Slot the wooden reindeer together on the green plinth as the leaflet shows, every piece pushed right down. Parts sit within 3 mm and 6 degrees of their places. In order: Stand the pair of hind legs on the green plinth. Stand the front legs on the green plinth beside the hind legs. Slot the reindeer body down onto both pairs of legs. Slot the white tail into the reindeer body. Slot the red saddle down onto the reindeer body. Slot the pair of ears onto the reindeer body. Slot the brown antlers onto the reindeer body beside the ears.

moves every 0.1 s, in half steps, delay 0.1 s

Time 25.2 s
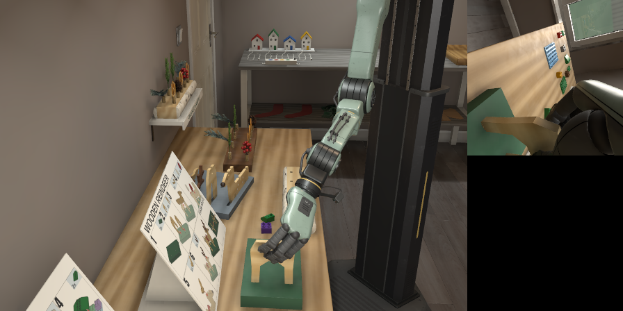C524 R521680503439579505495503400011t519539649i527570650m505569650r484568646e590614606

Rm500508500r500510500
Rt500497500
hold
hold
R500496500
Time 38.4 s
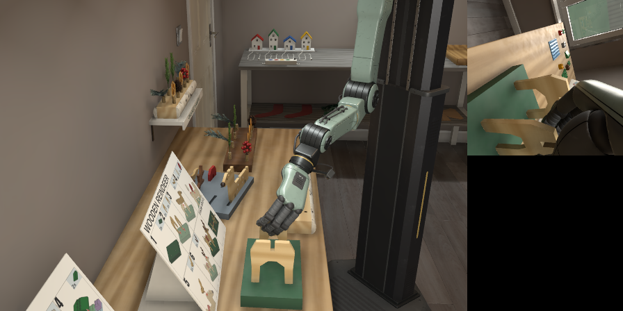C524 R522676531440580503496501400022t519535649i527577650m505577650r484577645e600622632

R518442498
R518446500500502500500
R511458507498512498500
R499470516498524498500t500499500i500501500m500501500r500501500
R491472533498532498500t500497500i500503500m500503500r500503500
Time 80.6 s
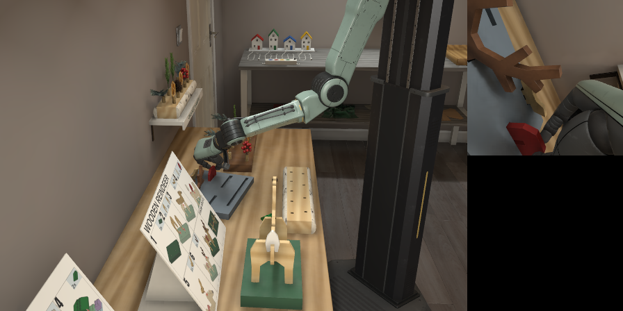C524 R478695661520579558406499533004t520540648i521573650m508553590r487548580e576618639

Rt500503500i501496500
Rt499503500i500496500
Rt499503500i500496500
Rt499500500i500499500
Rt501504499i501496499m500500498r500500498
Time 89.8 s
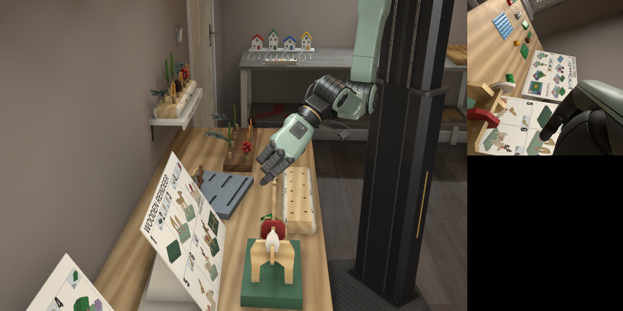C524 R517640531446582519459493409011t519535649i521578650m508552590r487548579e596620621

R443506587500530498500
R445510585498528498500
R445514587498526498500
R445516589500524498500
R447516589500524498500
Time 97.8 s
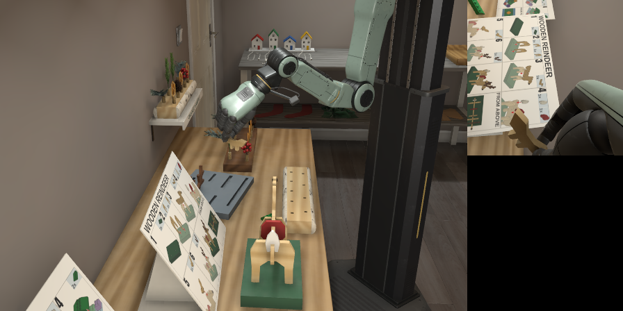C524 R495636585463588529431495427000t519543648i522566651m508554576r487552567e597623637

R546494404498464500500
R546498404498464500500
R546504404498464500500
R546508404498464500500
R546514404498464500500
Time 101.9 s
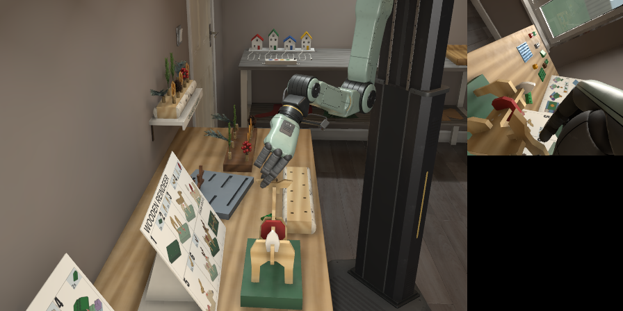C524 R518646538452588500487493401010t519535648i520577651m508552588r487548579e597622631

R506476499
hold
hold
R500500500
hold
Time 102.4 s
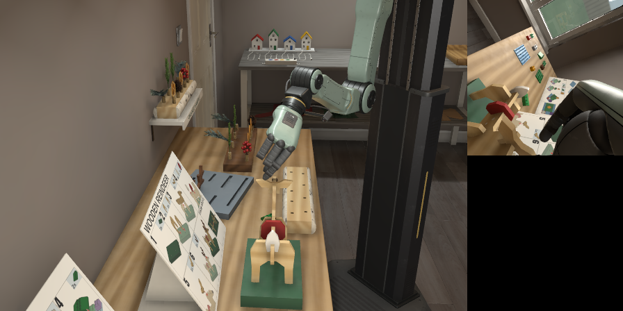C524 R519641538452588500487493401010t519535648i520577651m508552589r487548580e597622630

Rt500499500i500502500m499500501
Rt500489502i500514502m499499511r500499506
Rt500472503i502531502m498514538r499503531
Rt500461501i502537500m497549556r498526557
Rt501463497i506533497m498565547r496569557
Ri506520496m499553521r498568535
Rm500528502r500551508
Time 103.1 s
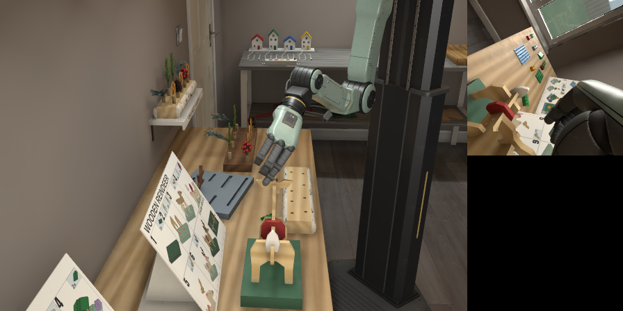C524 R519641538452588500487493401087t519498650i523616651m505593647r484573638e597622630

Rm500515500r501521498
Rm500509500r500510498
Rt500499500
R493494507502506502500t500503501i500497500m500492500r500496500
R482482520502516502500t500506501i500493500m500488500r500491500
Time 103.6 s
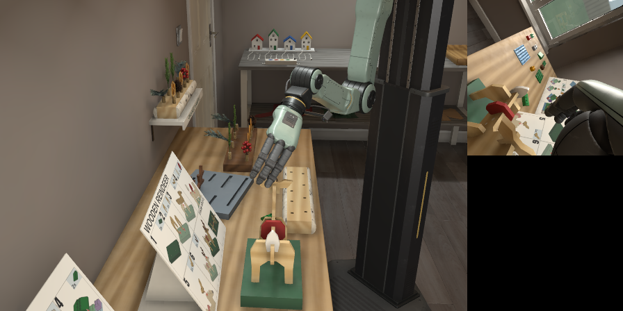C524 R519641538452588500487493401115t520487648i528624650m505625650r484626645e597622630

R469474535504526502500t500510501i500491500m500488500r500488500
R454474552504534502500t499510500i500493499m500490500r500489500
R443478565504538502500t499510500i500493499m500490500r500489500
R440488573504538502500t500510500i500491500m500489500r500489500
R442496575504538502500t500511500i500490500m500489500r500489500
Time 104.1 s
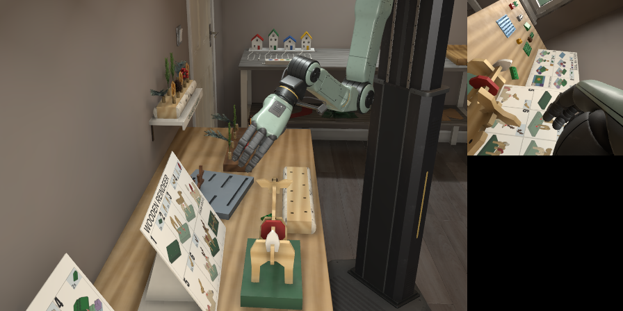C524 R509635550453587515462496407091t519500649i527611650m505609650r484611645e595621629

R442504577504538502500t500511500i500489500m500489500r500489500
R443512579504538502500t500511500i500489500m500489500r500489500
R445518581506538501500t500510500i500489500m500489500r500489500
R447526581506538501500t500510500i500489500m500489500r500489500
R449532581504538502500t500509500i500489500m500489500r500489500
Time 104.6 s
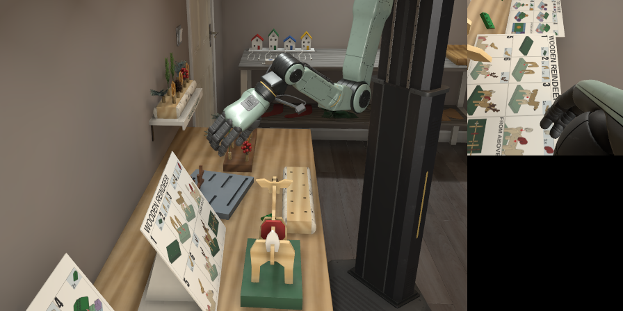C524 R494637572462586533432498427058t519516649i527595650m505591650r484593645e592621630

R451536581504536504500t500510500i500489500m500495500r500495500
R451540579504538504500t500510500i500495500m500495500r500495500
R455544578504538502500t500499500i500499500m500499500r500497500
R456548576504536502500t500503499i500497499m500497499r500497500
R460554574504536502500t500501500i500498500m500499500r500499500
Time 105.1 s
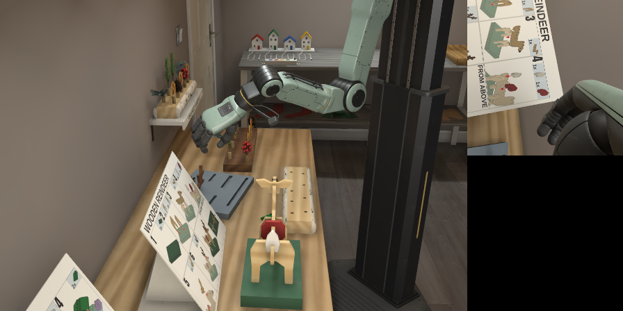C524 R481647595476584548410499456033t519529649i527582650m505581650r484582645e588621631

R462556574506538501500t500502500i500499500r500499500
R464556569506538501500t500504499i500499500m500499500
R467556565504538500500t500501500i500499500m500501500
R471554561504536500500t500501500m500499500
R475554554506536501500t500504500i500498500m500499500
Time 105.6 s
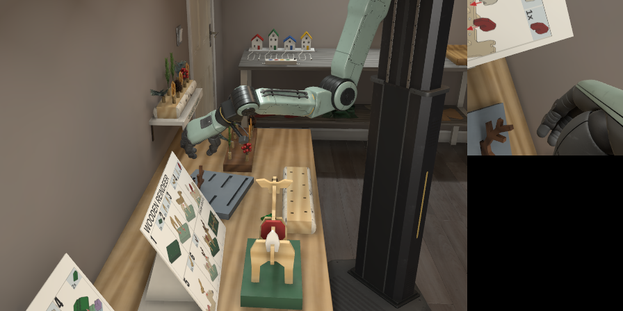C524 R471662615495582557400500491029t520531648i527580650m505579650r484580645e579618630

R478550546506536501500t501509498i500496499m500497499
R481544540504536500500t500500501i500499500m500501500
R488534529504534500500t500498500i500502500
R493522517504528500500t499496501
R497510506504518500500
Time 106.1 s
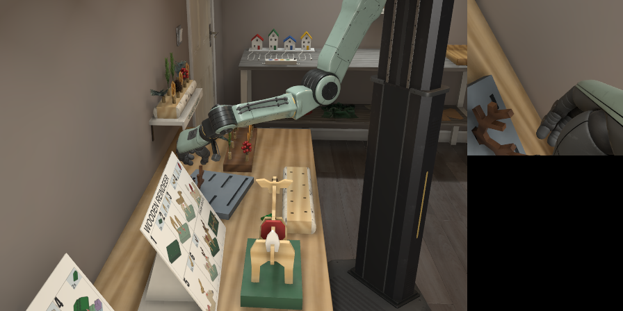C524 R466674628515580558403500525026t520534649i527578650m505579649r484580645e565611625

hold
hold
hold
hold
R503526508498500500500
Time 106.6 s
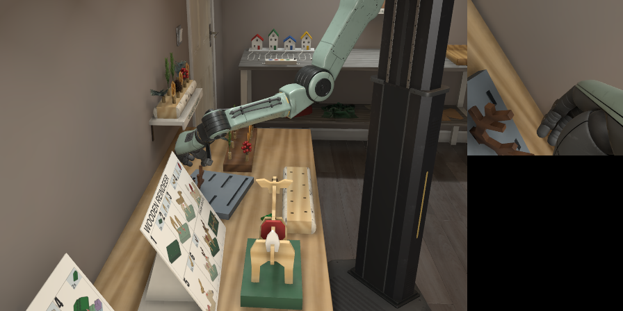C524 R466676628520579558406499533028t519533649i527580650m505580650r484580645e561609623

R508552517
R510556519
R507546513
R505536512
R503528510
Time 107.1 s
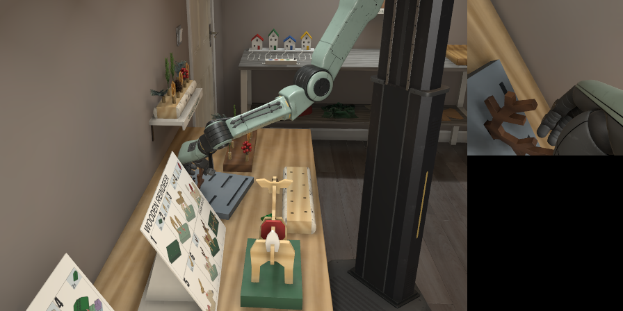C524 R468687632520579558406500533028t519533649i527580650m505580650r484580645e560608624

R502514504
hold
hold
R500500502500500498500t500502500i500499500m500499500r500499500
Rt500505500i500496500m500495500r500495500
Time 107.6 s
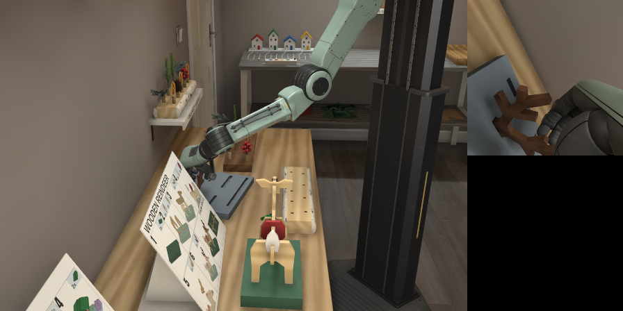C524 R468690633520579558406500533028t519533649i527580650m505580650r484580645e559608624

R500500500t500505500
Rt500505500i500496500m500495500r500495500
Rt500504500i500496500m500495500r500495500
Rt500504500i500496500m500495500r500495500
Rt500504500i500496500m500495500r500495500
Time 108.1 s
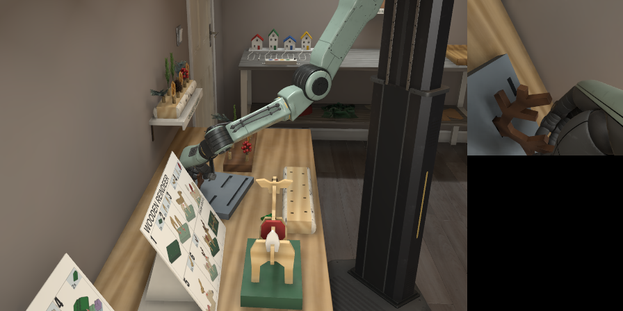C524 R468690633521579558406501533016t520539649i527575650m505574650r484574645e559608624

Rt500504500i500496500m500495500r500495500
Rt500504500i500496500m500495500r500495500
Rt500502500i500495500m500495500r500495500
Rt500499500i500495500m500500499r500495500
Ri500495500m500501499
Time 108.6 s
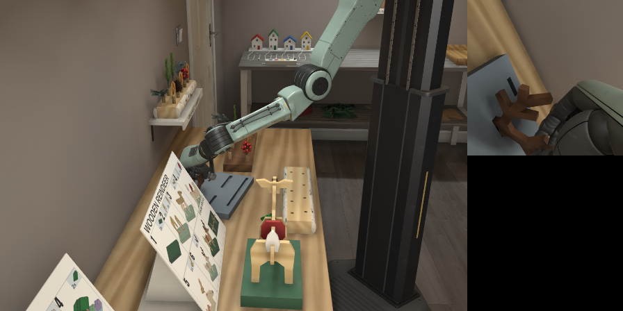C524 R468690633521579558406501533007t520542649i527569650m505567651r484566645e559608624

Rt500505498i500499499m500498499r500497500
Rt501511497i500499498m500496499
Rt501514496i500497498m500495499
Ri500495499
R500498500t501511497
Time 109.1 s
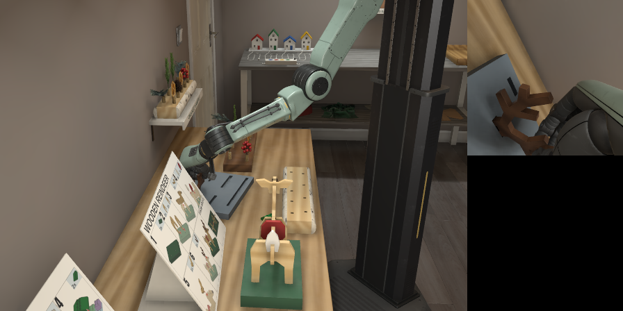C524 R468690633521579558406501533005t520544648i527568650m505567650r484562645e559608624

R500488500i499494498m501495498
R500474500
R500460500
R500456500
R500472500
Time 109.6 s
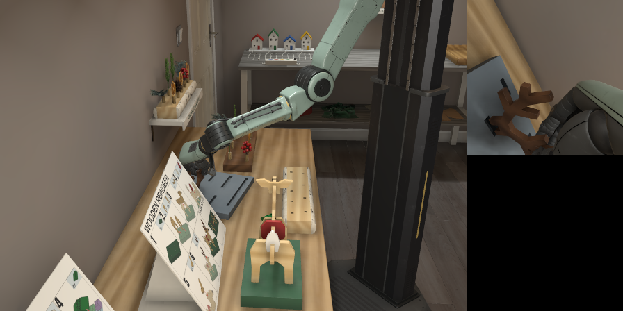C524 R468685633521579558406500533004t520544649i527567650m505566650r484562645e562610625

hold
hold
hold
R502494498500490500500
R507486493500478502500
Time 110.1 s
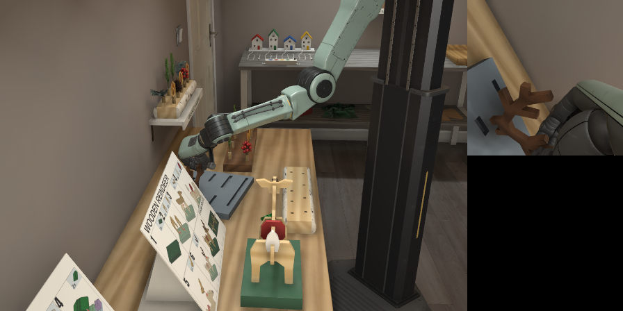C524 R468681633520579558405501532004t520544649i527568650m505566650r484562645e564611626

R515472487500468502500
R520460480500464500500
R528452474500464500500
R529446467500464500500
R533440459500464500500
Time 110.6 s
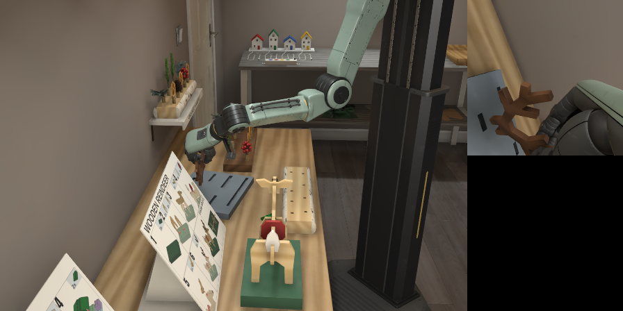C524 R473671628500579561400500501004t520544649i527568650m505566650r484562645e582619633

R534438455500464500500
R538436451500464500500
R540434448502464500500
R541436442502464498500
R541438440500464498500
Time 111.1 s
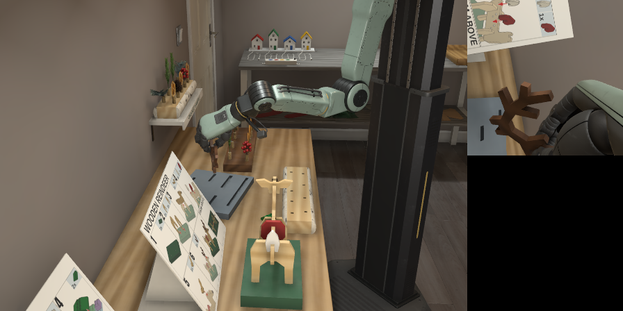C524 R482653614478578558406499466004t520544649i527568650m505566650r484561645e595623637

R541440436500464498500
R543444434500464498500
R542446430500464500500
R544450428500464500500
R542456426500464498500
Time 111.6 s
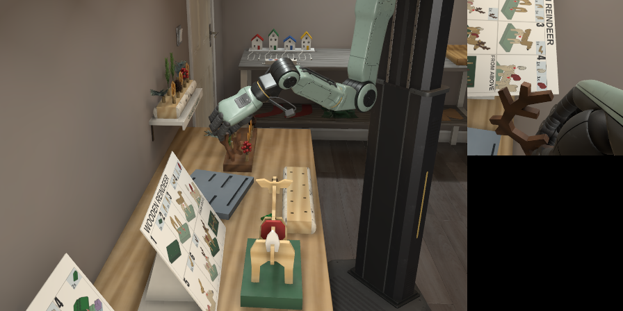C524 R492638598461578549421499438004t520544649i527568650m505566650r484561645e600623639

R542460424500464498500t500510497m500495497
R539466422500464500500
R539474420500464500500
R539482420500464498500
R539486418500462498500
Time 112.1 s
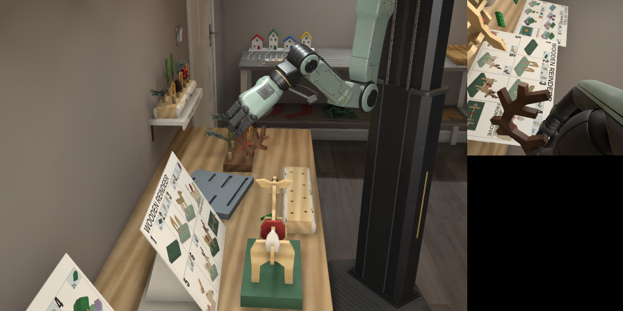C524 R504627574445577531450500413004t520544649i527568650m505566649r484562645e600623636

R535496419500462498500
R533504419500464498500
R530512423500464498500
R526520430500464498500
R518524448500468498500
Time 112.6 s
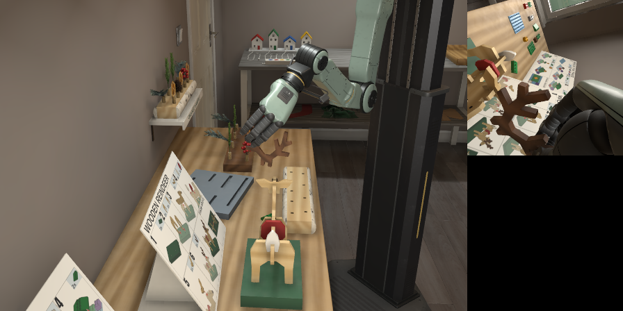C524 R513627552438577512483501401004t520544649i527568650m505566649r484561645e598622632

R509520469500476496500
R503512486498488496500
R500506496498496498500
R500502500
hold
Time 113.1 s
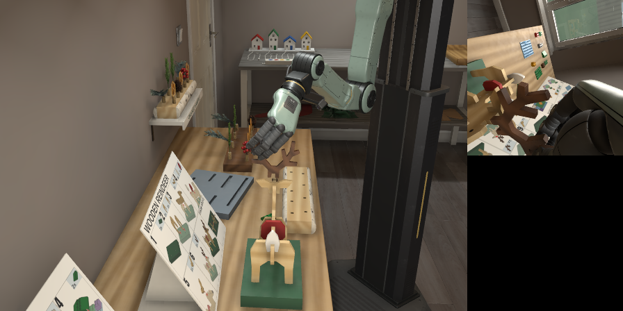C524 R515631546438578502498501400004t520544649i527568650m505566649r484561645e598622632

hold
R500506498501498494500
R498510498505498490500
R498512500503500492500
R500514500502500496500
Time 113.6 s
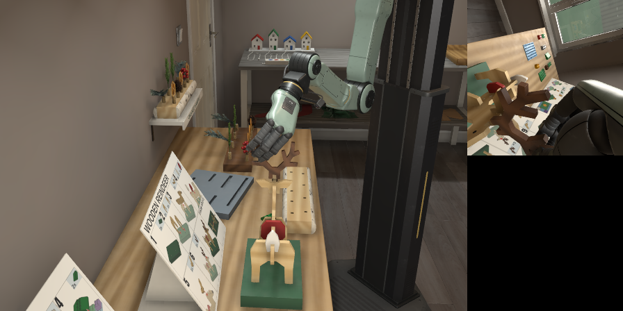C524 R515632545441581503499503400004t520544649i527568650m505566649r484561645e596622631

R500514500
R500514500
R500518502
R500520502t499510497
R500518500
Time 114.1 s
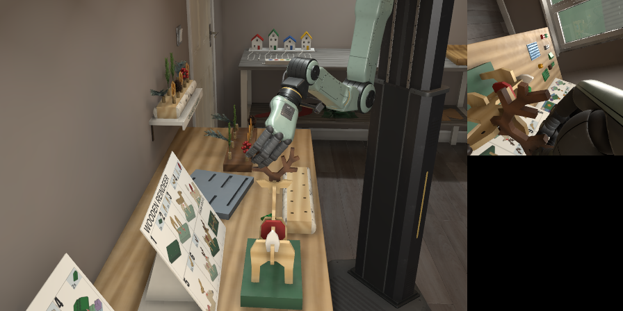C524 R515637545442582503499503400004t520544649i527568650m505566649r484561645e596622632

R502514500
hold
hold
R500500500
hold
Rt499507498i500496499m500496499
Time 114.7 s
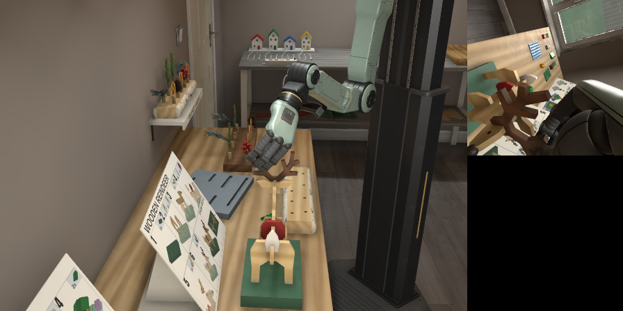C524 R515639545442581503499503400004t519544649i527568650m505566649r484561645e597622633

Rt500502500i500499500m500499500
Rt500499500i500501500m500501500
Rr500501500
Rt500500499m500501499r500502500
Rt500499500i500501500m500501500
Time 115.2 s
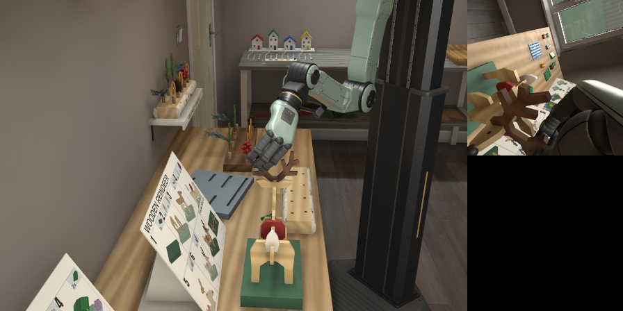C524 R515639545442581503499503400007t519542649i527569650m505567650r484562645e597622633

Rt500497500i500503500m500503500r500504500
Rt500493500i500507500m500507500r500509500
Rt500494500i500507500m500508500r500510500
Rr500511500
Rt500499500
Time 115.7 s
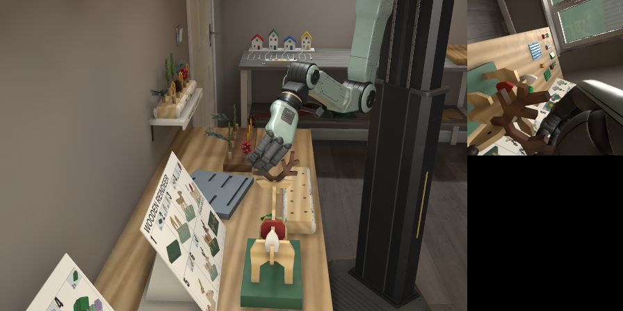C524 R515639545442582503499503400019t519536649i527575650m505574649r484570645e597622633

hold
R500496500
R506478499
R514458499
R518450498
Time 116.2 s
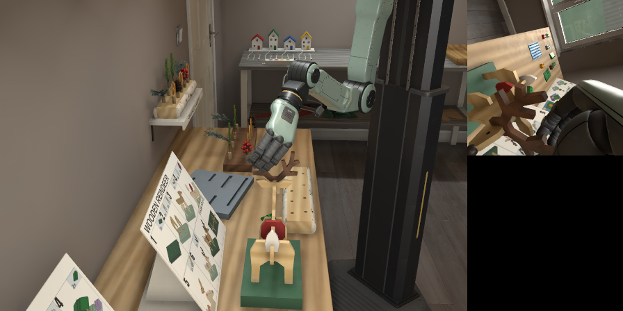C524 R516637545442581503499503400022t519535649i527577650m505576649r484577645e597622632

R518448498
R520444498
R524436498t500499500i500501500m500502500r500501500
R534428499t500496500i500505500m500505500r500505500
R544422498t500492500i500508500m500508500r500508500
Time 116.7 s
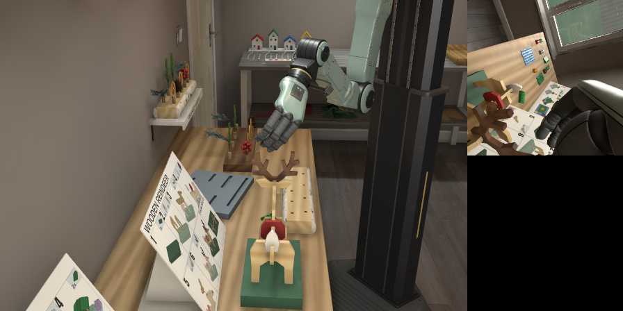C524 R521622545442581503499503400023t519535649i527577650m505577649r484577645e595621628

R548420496i500507500m500507500r500508500
R550424496
R542438498r500502500
R532454497
R516474499
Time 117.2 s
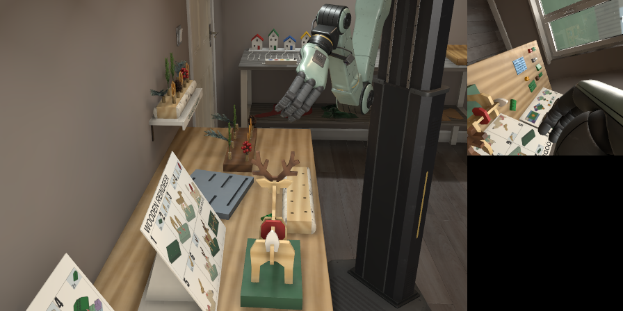C524 R534602544442581503499503400039t519527649i527585650m505585650r484587645e592618618

R504492500
hold
hold
R500500500
hold
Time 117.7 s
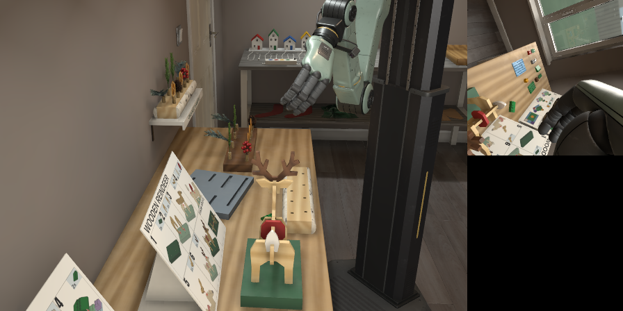C524 R536598544442581503499503400039t519527649i527585650m505585650r484587645e591618615

hold
hold
hold
hold
hold
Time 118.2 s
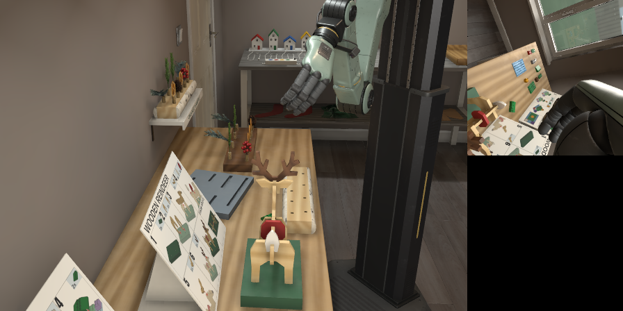C524 R536598544442582503499503400039t519527649i527585650m505585650r484587645e591617615

done
